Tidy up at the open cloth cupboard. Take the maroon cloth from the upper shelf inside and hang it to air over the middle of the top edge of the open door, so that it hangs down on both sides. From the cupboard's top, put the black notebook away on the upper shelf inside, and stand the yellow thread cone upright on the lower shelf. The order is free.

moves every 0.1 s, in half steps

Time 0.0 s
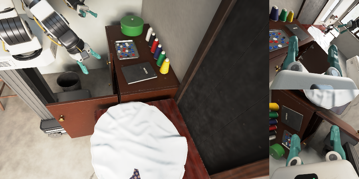C552 R459617366543590507449530420072e380526394 L435619481572507431437467430072e340566535

R499500498500500500490 L499498498
R513506503499496496500 L499504511506502501500
R532516510498490491500 L500512528513506503500
R559530521496482485500 L500522550524512504500
R581542529493478480500 L501528564531516506500
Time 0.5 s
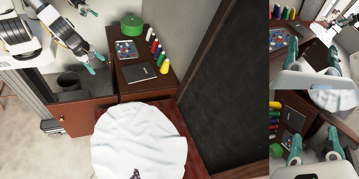C552 R467621368548588508457531415062e384526388 L435622488568515429434473430072e342562533

R596550537491474474500 L501528564531516506500e522476492
R598552543490474472500 L502524553524512504500e513494500
R596548550490476472500 L500514534517508502500e506500501
R596544555488478471500 L497506515508504501500e509496498
R594540559488480471500
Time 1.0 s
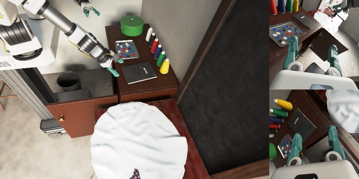C552 R490633380563577513482530406062e401535365 L435626497562527427429481432072e346558532

R592538564486480470500e583592415
R587536570486482470500e587592448 L499498498
R585536577486484470500e588592474
R581532581485488473500e586590496
R578532584485490473500e584586519
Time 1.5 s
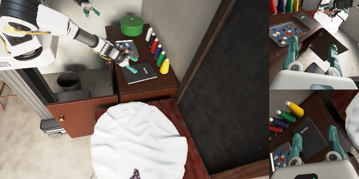C552 R511642397576563513500521402062e421556353 L436626497562528427429481432072e346558532

R576530585483492473500e580582537
R575530586483492473500e575580552
R573528585481494474500
R569526583482494476500
R559522571484496477500
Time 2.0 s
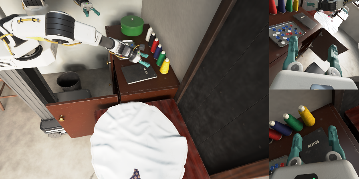C552 R527648414586550510508507401062e438574366 L436626497562528427429481432072e346558532

R545516554487496482500
R527510532491498489500
R513502515
hold
R499496498
hold
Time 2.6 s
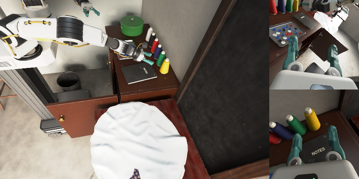C552 R534651422589544508509500400062e443581374 L435626497562527427429481432072e346558532

hold
hold
hold
R497496497 L497498497
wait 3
R499498498
L499500498
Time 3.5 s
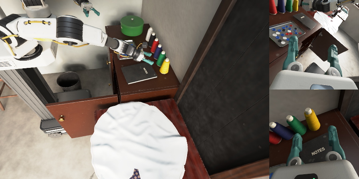C552 R534651422589544508509500400062e442581373 L435626497562527427429481432072e346558532

L499502498
Re498502501 L499506498e500510500
L499510498e500514500
Re497506500 L497514500e500518500
R499496498e496506498 L497516500e500520500
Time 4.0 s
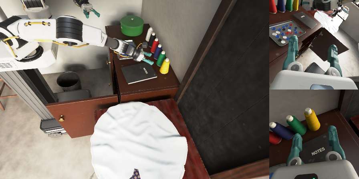C552 R534651422589544508509500400062e442581373 L435628497562527427429481432072e346560532

R499496498e496506498 L499522498e500524500
Re494506499 L499524498e500528500
Re494508499 L497528497e501530502
Re493508501 L499530498e500532500
Re493510501 L499534498e503534500
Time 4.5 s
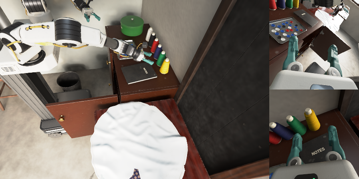C552 R534651422589544508509500400062e441583373 L435635497562527427429481432072e346566532

Re490512501 L499536498e502538499
R499496498e490512501 L497538500e500540500
Re488514502 L499540498e500544500
Re487514503 L499544498e500546500
Re487516503 L499546498e502548499
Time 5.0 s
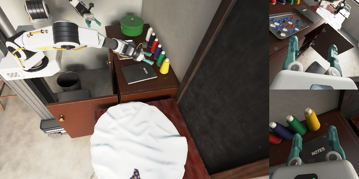C552 R534651422589544509510500400062e438585373 L435645497562527427429481432072e346576532

Re485516504 L497546500e500548500
Re485516504 L497548500e501548502
Re485516504 L499548498e503550503
Re485518504 L497552497e504552505
Re484518506 L499552498e503552503
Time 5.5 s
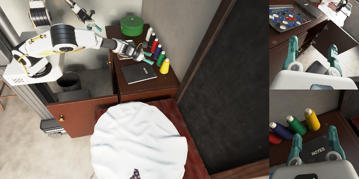C552 R534651422589544508509500400062e434589374 L435657497562527427429481432072e346588532

Re482520507 L499552498e503552503
Re482520507 L499550498e501550502
Re482522507 L499546498e500548500
Re482522507 L499546498e500548500
Re484524508 L499546498e500548500
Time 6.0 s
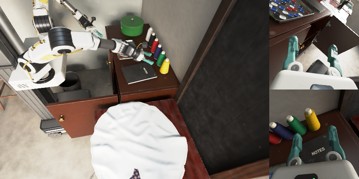C552 R534651422589544508510500400062e430594375 L435668497562527427429481432072e346600533

Re482524510 L499546498e501548502
Re482526510 L499546498e500546500
Re484526508 L499544498e502548499
Re484528508 L499544498e500546500
Re484528508 L497544500e500546500
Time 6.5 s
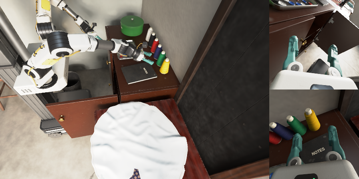C552 R534651422589544508509500400062e426600377 L435680497562527427429481432072e346611533

Re485530507 L497544500e500546500
Re487532506 L499542498e502544499
Re485534504 L499540498e500544497
Re487536503 L499536498e499540496
Re488534502 L499534498e499538496
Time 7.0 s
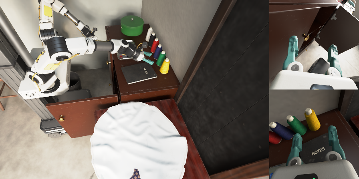C552 R534651422589544508510500400062e422607379 L435690497562527427429481432072e346621532

R499498498e493530501 L499530498e500534497
Re494526499 L499526498e500530500
Re497522500 L499524498e501526502
Re497520500 L499522498e501524502
R499500498 L499518498e501520502
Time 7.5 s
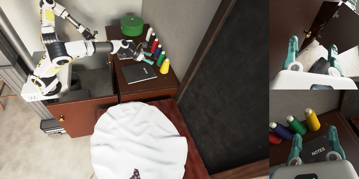C552 R534651422589544508509500400062e421613379 L435697497562527427429481432072e346628532

L499514498e500516500
R499500498502500499500 L499510498e500512500
L499508498
hold
hold
hold
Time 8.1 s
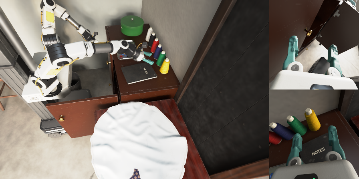C552 R534651422589544509509500400062e420615379 L435699497562527427429481432072e346631532

R517512502499496498500
R538528505500492497500
R564548511500488497500
R578556513502486496500
R577550514502486496500
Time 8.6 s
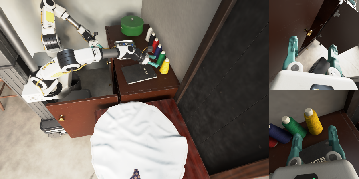C552 R542657423589543513515500401062e430624379 L435699497562527427429481432072e346631532

R570538512501490494500
R561526511
R557522512500496497500
R551516512
R545514510
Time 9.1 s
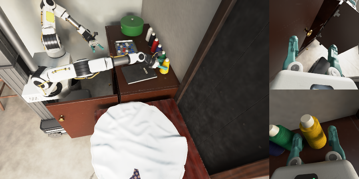C552 R559666427589541519521500402062e441642386 L435699497562527427429481432072e346631532

R527508504
hold
hold
R499496498
hold
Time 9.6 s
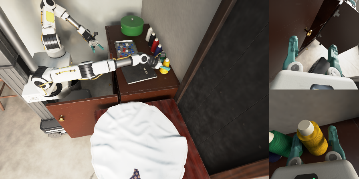C552 R563667427589541519521500402062e443648390 L435699497562527427429481432072e346631532

hold
hold
R497498497500500500460
R497498497500500500460
R499498498500500500460
hold
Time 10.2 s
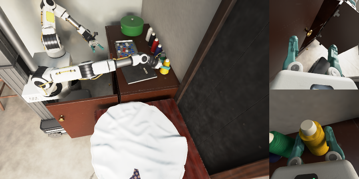C552 R563667427589541519521500402046e443649390 L435699497562527427429481432072e346631532

R497498500500500500460
R496498498500500500490
R489486496500500500490
R475466495500502503490
R452448496499504506500
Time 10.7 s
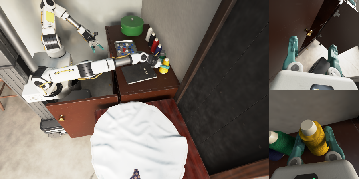C552 R561663427589542519521500402045e442646389 L435699497562527427429481432072e346631532

R425444500498508510500 L497498500
R400456508496512514500
R384474517496518517500
R373490523497522518500
R371500524497526518500
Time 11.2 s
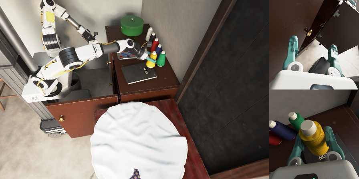C552 R536656431586551507509499400045e429623383 L435699497562527427429481432072e346631532

R371502524495526519500
R373500526495524519500
R371498527497524518500
R370500525498524517500
R368500527500526518500
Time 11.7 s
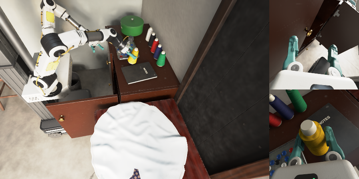C552 R507657437578562490489497401045e413609387 L435699497562527427429481432072e346631532

R370500525501526520500
R371500527501524520500
R371504527501522517500
R374518524501520517500
R379540518502518514500
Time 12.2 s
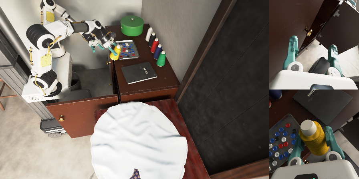C552 R477659443566572478472496404045e400603392 L435699497562527427429481432072e346631532

R400568508502512512500
R422594500502502506500
R444612492503496503500
R459620485500492500500
R466622484500490500500
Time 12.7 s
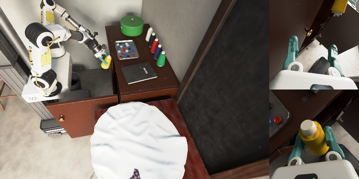C552 R462683442564573478472495404045e398602394 L435699497562527427429481432072e346631532

R469622484500490497500e566528507
R473622483500490497500
R479624484501488494500
R489622483501486492500
R494624484499486490500
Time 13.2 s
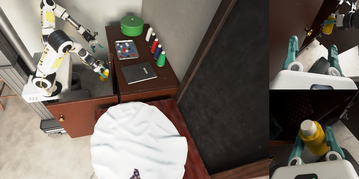C552 R458712439569570484481496402045e416612398 L435699497562527427429481432072e346631532

R504622483500484487500
R513622484500482484500
R520620486500482482500
R523620486500482482500
R524620485502482480500e559634521
